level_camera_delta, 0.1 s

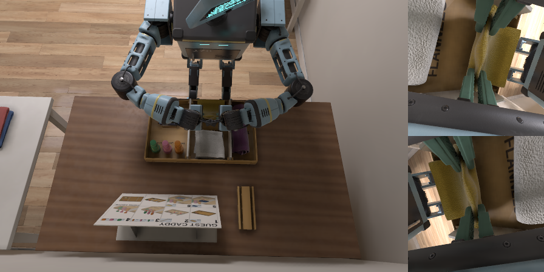R 1 1092 568, 23 84 50, -2 52 -86, 9. L 83 1093 568, -22 83 51, 2 -51 86, 8. Base. Camera 1157, 1 92 39, 100 -1 0

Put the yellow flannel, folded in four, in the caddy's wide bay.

R499509488500500500496 L501510488500500499496 B500500500
